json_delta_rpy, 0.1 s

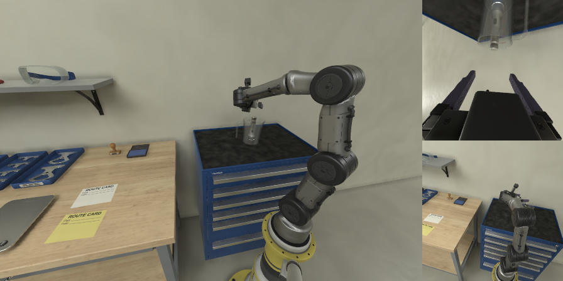R 304 -335 315, 11 -93 -36, 99 12 -1, 80. Camera 50 424 534, 49 -73 -48, -83 -56 0

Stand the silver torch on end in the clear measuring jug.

{}
